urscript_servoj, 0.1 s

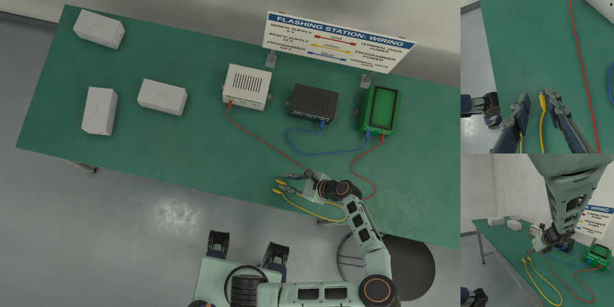R joints 81 61 59 115 -19 44 -97, 421 -75 825, 11 62 -78, 99 -17 0, 29. Torso joints 312. Base. Camera 180 86 2317, 20 4 -98, 21 -98 0
servoj([1.4077, 1.0663, 1.0382, 2.0001, -0.3380, 0.7746, -1.6852])
rq_move(202)
set_torso([0.312])
set_base([0.000, 0.000, 0.0000])

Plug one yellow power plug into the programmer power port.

servoj([1.4004, 1.0745, 1.0305, 1.9945, -0.3420, 0.7704, -1.6858])
set_base([0.000, 0.000, 0.0005])
